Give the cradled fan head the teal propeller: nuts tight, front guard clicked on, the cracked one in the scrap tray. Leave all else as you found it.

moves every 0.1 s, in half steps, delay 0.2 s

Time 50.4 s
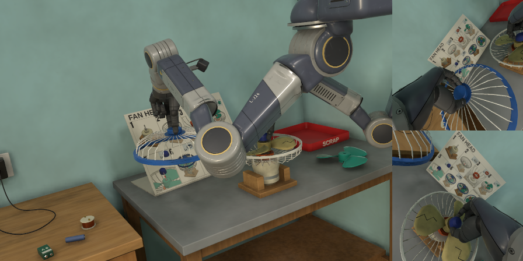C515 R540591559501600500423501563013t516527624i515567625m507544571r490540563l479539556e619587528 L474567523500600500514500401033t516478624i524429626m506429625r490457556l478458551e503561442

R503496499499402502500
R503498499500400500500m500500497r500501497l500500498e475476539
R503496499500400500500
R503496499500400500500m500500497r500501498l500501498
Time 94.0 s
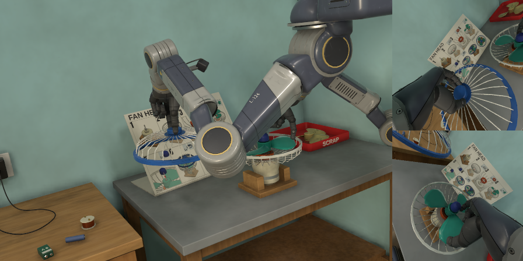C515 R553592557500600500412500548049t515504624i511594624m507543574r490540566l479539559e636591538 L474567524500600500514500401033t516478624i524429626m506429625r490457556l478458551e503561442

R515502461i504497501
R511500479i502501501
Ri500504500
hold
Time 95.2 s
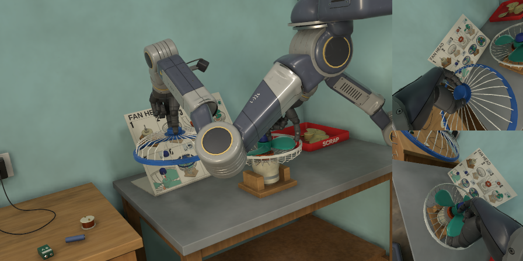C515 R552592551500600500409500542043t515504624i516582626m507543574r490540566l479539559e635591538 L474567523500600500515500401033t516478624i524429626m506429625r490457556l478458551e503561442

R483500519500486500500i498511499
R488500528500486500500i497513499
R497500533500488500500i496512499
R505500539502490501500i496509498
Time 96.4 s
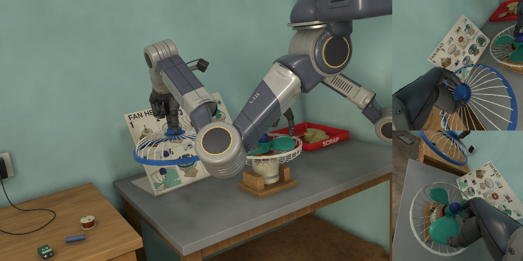C515 R552592562499600500401499512050t515504624i511596624m507543574r490540566l479539559e636589544 L474567523500600500514500401033t516478624i524429626m506429625r490457556l478458551e503561442

R505502472499482497500i504494501
R494502473501482498500i504500500
R486502483500482500500i503504500
R482502492500484500500i502507500
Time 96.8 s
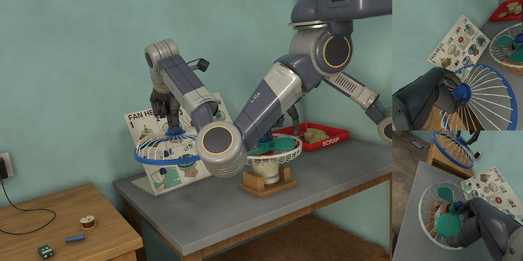C515 R555592559500600500400500501043t515504624i514582626m507543574r490540566l479539559e637590543 L474567523500600500514500401033t516478624i524429626m506429625r490457556l478458551e503561442

R480500500500486500500i500509499
R479500508500486500500i499512499
R479500519500486500500i499514499
R481500529500486500500i498515499
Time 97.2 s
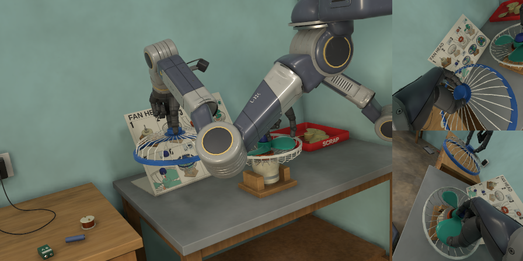C515 R551592556500600500401500486042t515504624i519580626m507543574r490540566l479539559e634588546 L474567523500600500515500401033t516478624i524429626m506429625r490457556l478458551e503561442

R488498534502488501500i497510499
R498498534502488501500i496503499
R506498531500488500500i496497500
R514498523500488500500i496494501
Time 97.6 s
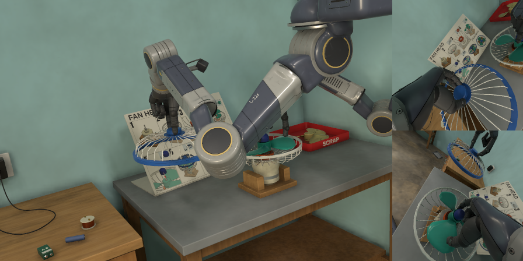C515 R547592561500600500403500475051t515504624i518598624m507543574r490540566l479539559e631584551 L473568523500600500515500401033t516478624i524429626m506429625r490457556l478458551e502561442

R518498519499486502500i497491501
R522498509500484500500i499489501
R523498503500484500500i501488502
R521500492500484500500i503488502
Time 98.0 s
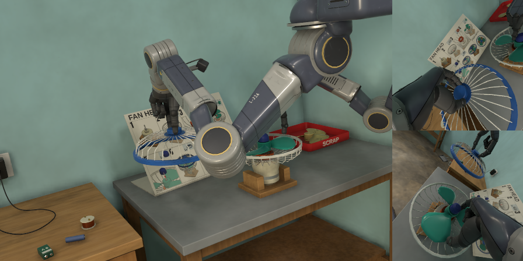C515 R549592567500600500406500465051t515504624i512598624m507543574r490540566l479539559e631583554 L474567523500600500515500401033t516478624i524429626m506429625r490457556l478458551e503561442

R520500485500484500500i503491501
R513502475499482497500i503494501
R507500475501484498500i503500501
R509500473500490500500i502504500
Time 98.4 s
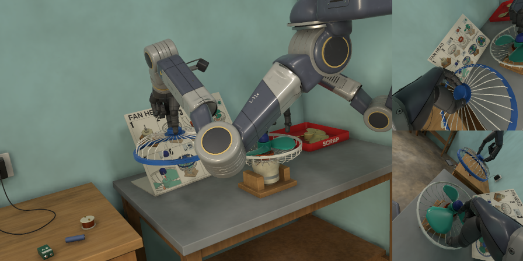C515 R553592567499600500410500456045t515504624i513584625m507543574r490540566l479539559e632583554 L474567524500600500514500401033t516478624i524429626m506429625r490457556l478458551e503561442

R515502476i501506500
R513500486i500505500
Ri499504500
hold
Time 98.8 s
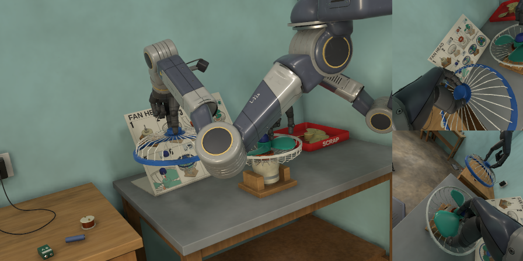C515 R555592561500600500414500450045t515504624i516586626m507543574r490540566l479539559e633585552 L474567523500600500515500401033t516478624i524429626m506429625r490457556l478458551e503561442

hold
R488500502
R477500503
R476498501
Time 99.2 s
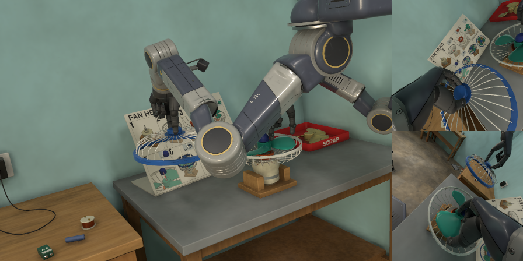C515 R555592561500600500414500450047t515504624i515589626m507543574r490540566l479539559e633584552 L474567523500600500515500401033t516478624i524429626m506429625r490457556l478458551e503561442

R476498501502500501500i498505499
R475500507i497509499
R474498515i497511498
R479498524501502503500i494509498
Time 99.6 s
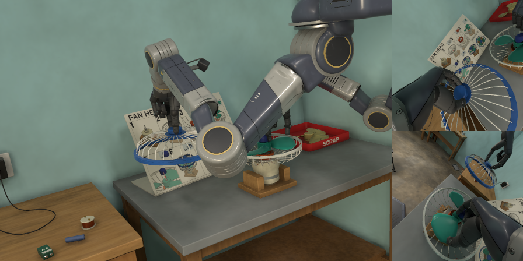C515 R550592560501600500415500448044t515504624i518583626m507543574r490540566l479539559e629582554 L474567523500600500515500401033t516478624i524429626m506429625r490457556l478458551e503561442

R487496529
R499496528i495497500
R507496525500500500500i498494501
R514498519i500493501
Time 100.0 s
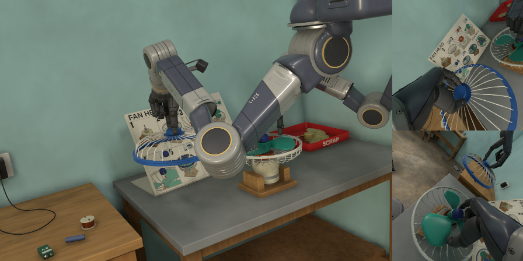C515 R546592564500600500415500447051t515504624i514597624m507543574r490540566l479539559e627580556 L473568523500600500515500401033t516478624i524429626m506429625r490457556l478458551e502561442

R519500512i501492501
R522500505i502492501
R525500498500498500500i503492501
R526500489i503492502
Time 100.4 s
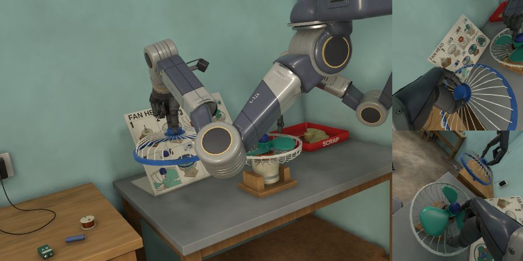C515 R548592569500600500415500448049t515504624i512594624m507543574r490540566l479539559e628579557 L474567523500600500514500401033t516478624i524429626m506429625r490457556l478458551e503561442

R523500482500496500500i504495501
R515500474i504500501
R507500475500496500500i502503500
R499500476i501506500
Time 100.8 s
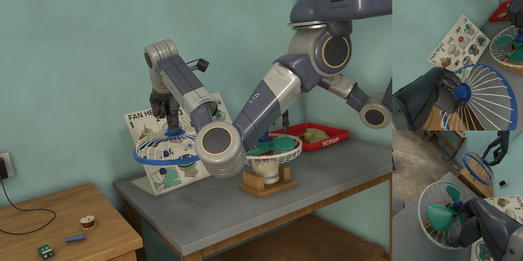C515 R552592568500600500415500448044t515504624i514583626m507543574r490540566l479539559e631581556 L474567524500600500514500401033t516478624i524429626m506429625r490457556l478458551e503561442

R494500478i500508500
R486500481500498500500i500511500
R480500485i499513499
R477500482500498500500i498516499
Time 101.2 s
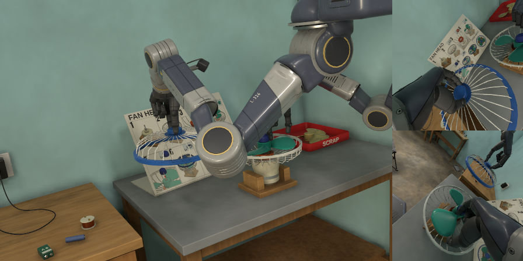C515 R552592563500600500416500446042t515504624i517579626m507543574r490540566l479539559e631582554 L474567523500600500514500401033t516478624i524429626m506429625r490457556l478458551e503561442

R474500480i498518498
R467500490i498516498
R470500500i497505499
R476498501i498495500
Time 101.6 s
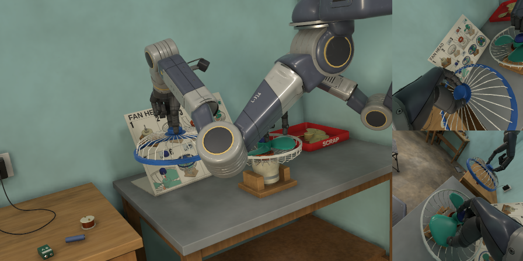C515 R548592559500600500417500445048t515504624i517591626m507543574r490540566l479539559e628581554 L474567523500600500515500401033t516478624i524429626m506429625r490457556l478458551e503561442

R484496497i499492501
R485496496
R485498496
hold
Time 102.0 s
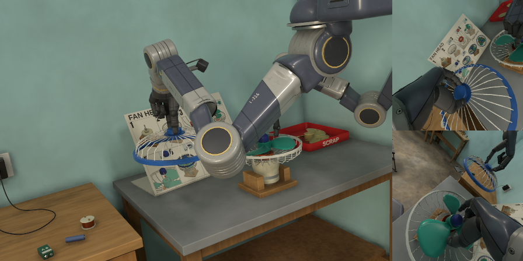C515 R542592560500600500417500445048t515504624i514592625m507543574r490540566l479539559e625579556 L474567523500600500515500401033t516478624i524429626m506429625r490457556l478458551e503561442

hold
hold
hold
hold
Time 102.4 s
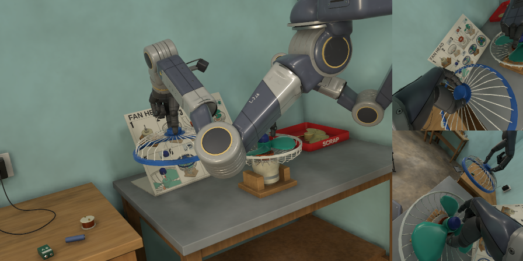C515 R540592559500600500417500445047t515504624i515589626m507543574r490540566l479539559e623578556 L474567523500600500515500401033t516478624i524429626m506429625r490457556l478458551e503561442

Rt500504500i500497500
Rt500505500i500496500
Ri500496500
Rt500504500i500496500
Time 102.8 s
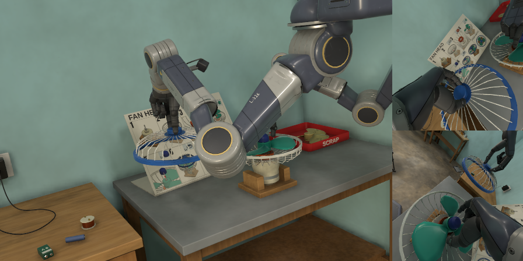C515 R540592559500600500417500445044t515506624i515588626m507543574r490540566l479539559e623578556 L474567523500600500515500401033t516478624i524429626m506429625r490457556l478458551e503561442

Rt500504500i500496500
Rt500504500i500496500
Rt500504500i500495500
Rt500503500i500495500
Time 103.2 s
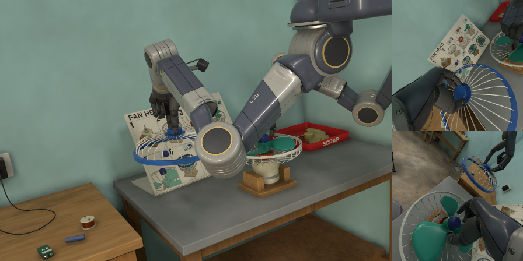C515 R540592559500600500417500445036t515512624i515582626m507543574r490540566l479539559e623578556 L474567523500600500515500401033t516478624i524429626m506429625r490457556l478458551e503561442

Rt500503500i500495500
Rt500504500i500494500
Ri500494500
Rt500504500i500494500
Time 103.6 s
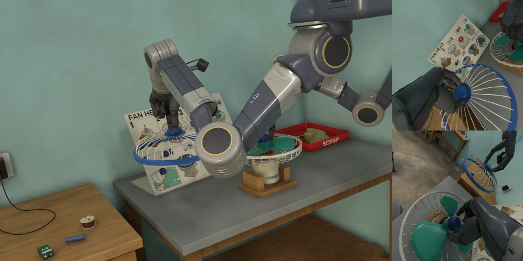C515 R540592559500600500417500445029t515516624i515576626m507543574r490540566l479539559e623578556 L474567523500600500515500401033t516478624i524429626m506429625r490457556l478458551e503561442

Rt500504500i500494500
Rt500504500i500494500
Rt500504500i500494500
Rt500504500i500499500
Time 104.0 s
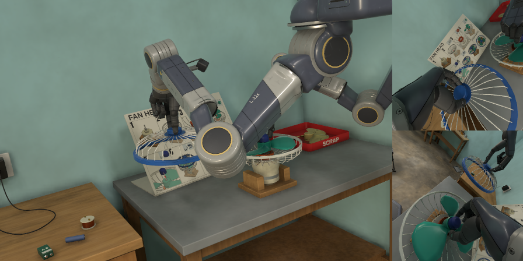C515 R540592559500600500417500445021t515521624i515569626m507543574r490540566l479539559e623578556 L474567523500600500515500401033t516478624i524429626m506429625r490457556l478458551e503561442

Rt500505500i500499499 Lt504462485i498521493m499520492
Rt500505500
Rt500501500i500496499
Rt501517495i503479494m500500498r500500499l500501499
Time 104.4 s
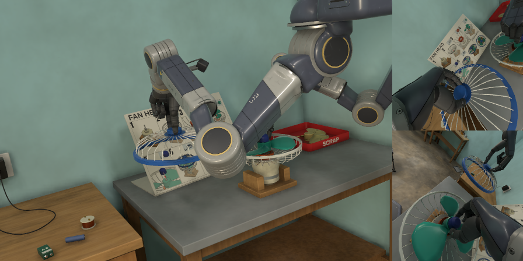C515 R540592559500600500417500445017t515524625i515569626m507543575r490540566l479539559e623578556 L474567523500600500515500401033t516477624i525430626m506429625r490457556l478458551e503561442

R501498498502502501500t504533487i507463485m500500497r500500497l500500498
R503498499500516500500t506544478i510455475m500500497l501500497
R503498497499528502500m500500497r500500497l501501497
R504496495499534502500m500500497r500500497l501501497
R504496495500536500500i509457476m500500497r500500497
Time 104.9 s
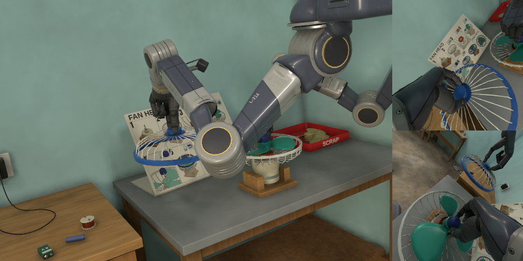C515 R540592559500600500412500452012t514527624i515565625m507543571r490540563l479539557e625580554 L474567523500600500515500401033t516477624i525430625m506429625r490457556l478458551e503561442

R502496496500536500500m500500497r500500497l500500498
R502496496500534500500
R502496496502534501500t514542479m500500497r500501497l500500498
R501496498502536501500
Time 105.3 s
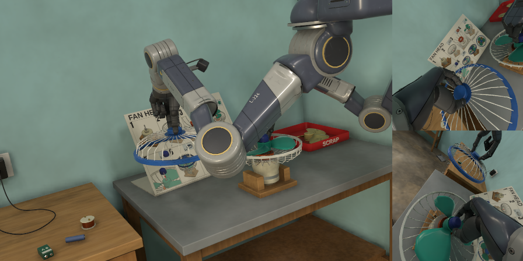C515 R540592559500600500403500477011t508529623i516566625m507544568r490540560l479540554e627583550 L474567523500600500515500401033t516477624i525430625m506429625r490457556l478458551e503561442

R501496498500536500500t517542479m500500497l500501498
R502496496500536500500
R502496496500536500500t519542478i508457476m500501498r499501499l500501499
R502496496502534501500
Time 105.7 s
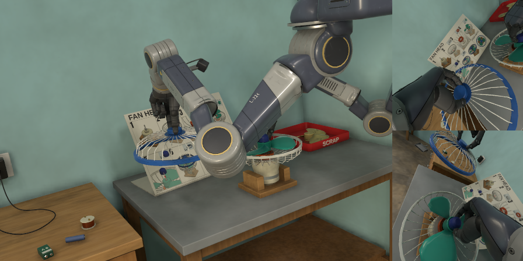C515 R540592559500600500400500503010t506529623i517565625m507544564r490541557l479541552e628585547 L474567523500600500515500401033t516477624i525430625m506429625r490457556l478458551e503561442

R502496496502522501500
Rt521542478r500502499l500501500
hold
Rt523542478
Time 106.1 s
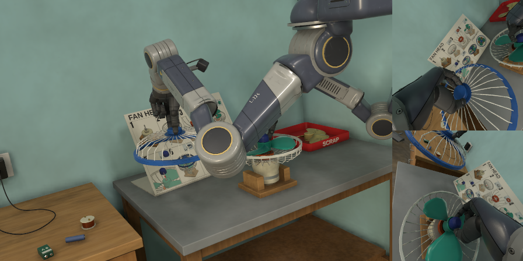C515 R540592559499600500402499522010t505529623i517565625m507545563r490542556l478541551e628586545 L474567523500600500515500401033t516477624i525430625m506429625r490457556l478458551e503561442

R500496496500502500500 Lt505462485
R500496496500510500500t524542477i509458477
R500496496500518500500
R499496493500520500500e497498503
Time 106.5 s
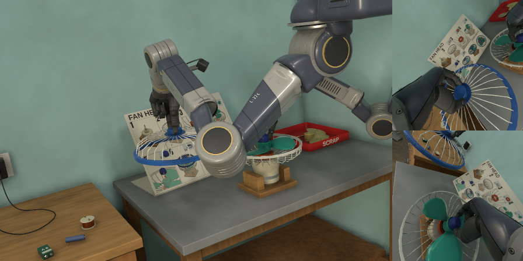C515 R540592559500600500403500523011t506529623i516565625m507545563r490543556l478542551e628586545 L474567523500600500514500401033t516477624i525430625m506429625r490457556l478458551e503561442

R499496493500520500500i510459478
hold
hold
hold
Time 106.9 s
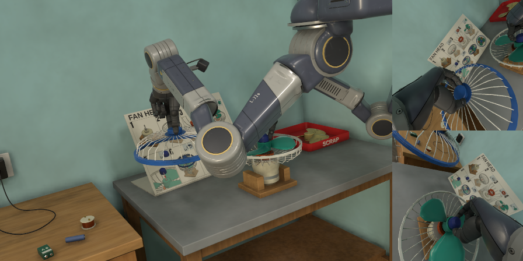C515 R540592559500600500406500535011t508528623i515565625m507545563r490543556l478542551e628586545 L474567523500600500514500401033t516478624i525430625m506429625r490457556l478458551e503561442

R503498499500500500500
hold
R502498496
hold
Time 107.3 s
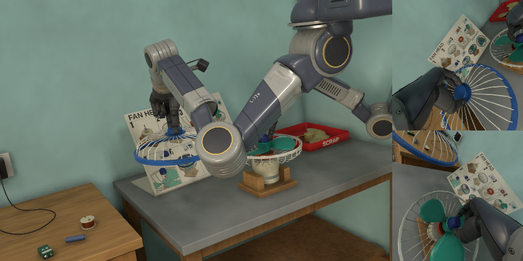C515 R540592560500600500407500535011t509528623i515565625m507545563r490543556l478542551e628586545 L474567523500600500515500401033t516478624i525430625m506429625r490457556l478458551e503561442

R503498499500500500500
hold
hold
hold
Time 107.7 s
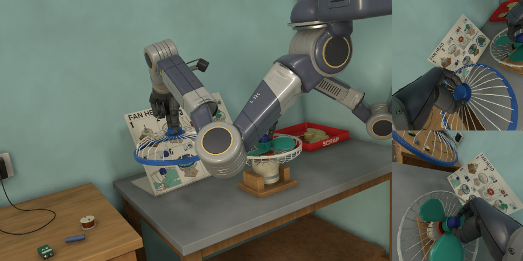C515 R540592560500600500406500535012t510528623i515565625m507545563r490543556l478542551e628586545 L474567523500600500515500401033t516478624i525430625m506429625r490457556l478458551e503561442

hold
R503498499500500500500
hold
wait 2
R502498496500504500500t513528489i505473490
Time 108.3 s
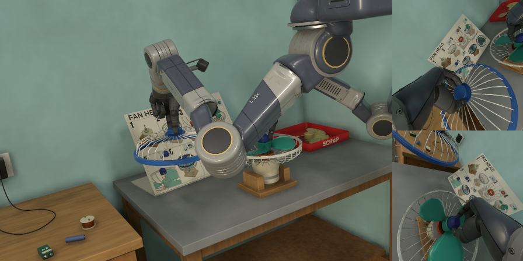C515 R540592560500600500406500534012t511528624i515565625m507545563r490543556l478542551e628586545 L474567523500600500515500401033t516478624i525430625m506429625r490457556l478458551e503561442

R499498493500506500500t502505499i500495499
R498496488500508500500t500499500i499501500
Rt500498500i498503500
Rt502498500i499503500
R502498496t503494500i499506500m500500502r500499501l500499501
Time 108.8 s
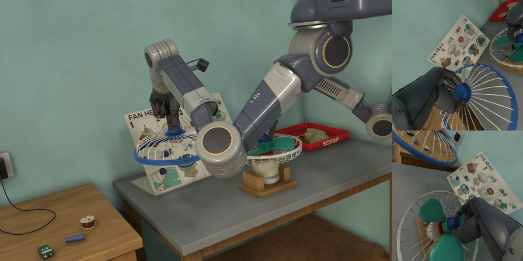C515 R540592559500600500407500537016t509525624i516567625m507545563r490543556l478542551e627586545 L474567523500600500514500401033t516478624i525430625m506429625r490457556l478458551e503561442

Rt505486500i499514500m500499506r500499502l500500503
Rt505485500i500513500r500498506l500499504
Rt503492500i500507500m499500506r500499504l501498506
Rt501499500i500502500m499500506r500497504
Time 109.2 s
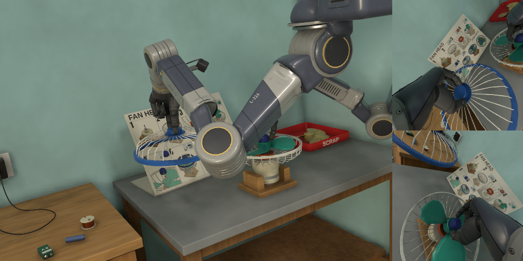C515 R539592558500600500407500537026t512518624i515575626m507544565r490542557l478542552e627586545 L474567523500600500515500401033t516478624i525430625m506429625r490457556l478458551e503561442

Rr500498504l500500502
Rl500500502
hold
Rr500501501 Li496522493m500519493
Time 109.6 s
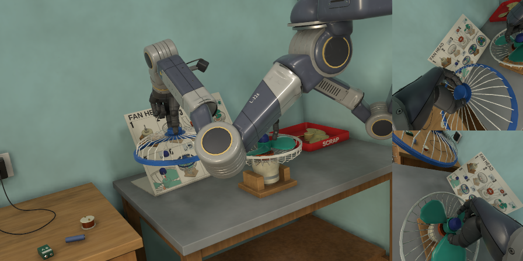C515 R539592559500600500407500537037t515511624i515582625m506543573r490539564l478540558e627586545 L474567523500600500515500401033t516478624i525430625m506429625r490457556l478458551e503561442

R503492499r500501501
R503474499r500501501l501499501
R506456501 L510498502
R518448503 L528498512
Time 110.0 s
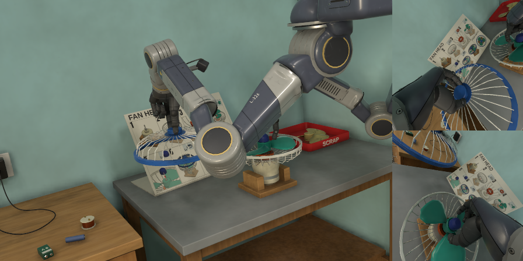C515 R540591559500600500407500537037t515511624i515582625m506544574r490540565l478540559e627586545 L474567523500600500515500401033t516478624i525430626m506429625r490457556l478458551e503561442

R538454512500502500500 L549496523
R565472526500506500500 L570496534
R584488534500506500500 L584498543
R591494537500506500500 L591498546e493504527
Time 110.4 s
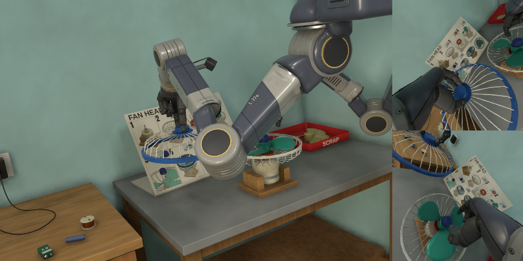C515 R547581562500600500408500539037t515511624i515582625m506544574r490540566l479539560e627584548 L483567528500600500515500401033t516478624i525430626m506429625r490457556l478458551e503563444

R594494536500506500500 L593498546e488498532
R594496536501506498500 L591498546e486498542
R593496538499508497500 L591498546e485500550
R593496538498508499500 L593498546e483494560
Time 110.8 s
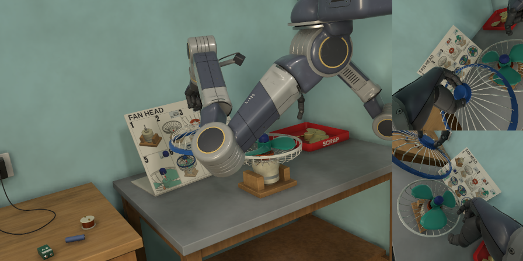C515 R567580570499600501410499544037t515511624i515582625m506544574r490540566l479539560e637589545 L503567539500600500515500401033t516478624i525430626m506429625r490457556l478458551e501563452

R594496536500506500500 L593498546503500499500e485488565
R595496536501506498500 L593498546
R591496537501506498500 L591498546
R585498534500506500500 L588498544
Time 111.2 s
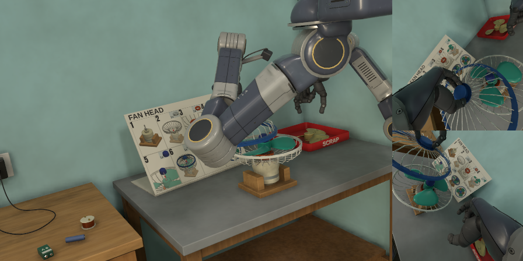C515 R588579578499600500413499549037t515511624i515582625m506544574r490540566l479539560e645592542 L523568549500600501515501401033t516478624i525430626m506429625r490457556l478458551e497562466

R575498528500506500500 L575506539
R555496519 L553522525
R532496512499502497500 L530536511
R514498504 L512544503e511522485
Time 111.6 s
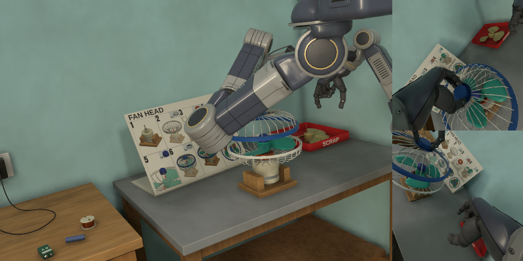C515 R603579584499600500414499552037t515511624i515582625m506544574r490540566l479539560e648592541 L538569557500600501514501401033t516478624i525430626m506429625r490457556l478458551e498560480

L503542499
L499532497
L501522498
L503516499
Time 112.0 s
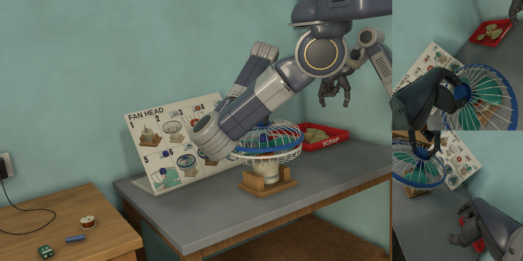C515 R605578586500600500415500552037t515511624i515582625m506544574r490540566l479539560e649592541 L540579558500600501515501401033t516478624i525430626m506429625r490457556l478458551e501566478

L503514499
L501516498
L499512497
L502506496
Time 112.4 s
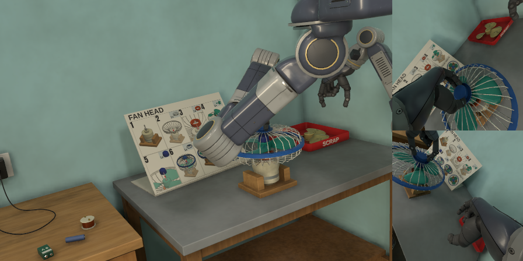C515 R605578586500600500415500552037t515511624i515582625m506544574r490540566l479539560e649592541 L540583559500600501515501401033t516478624i525430625m506429625r490457556l478458551e502568476

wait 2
L503502497
L503498497
L503496497
L503492497
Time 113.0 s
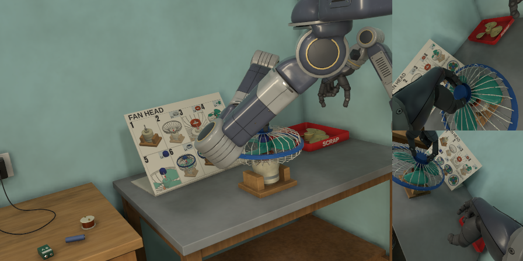C515 R605578586500600500415500552037t515511624i515582625m506544574r490540566l479539560e649592541 L540583559500600501515501401033t516477624i525430626m506429625r490457556l478458551e503568475

hold
hold
L502496496t504471491i496517495m499515495
Lt501490498i499506499m500505499
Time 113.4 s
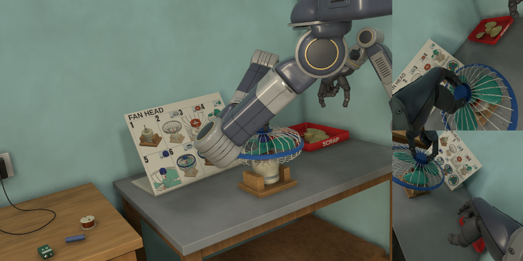C515 R605578586500600500415500552037t515511624i515582625m506544574r490540566l479539560e649592542 L540583559500600501515501401033t516477624i525430626m506429626r490457556l478458551e502568476

L503478497t500501500i500499500m500499500
L502456496t500502500i501498500m501498500
L497440492t500505500i500496500m500497500e478462525
L489438485t499511500i500490500m500489500r500502504l500501502
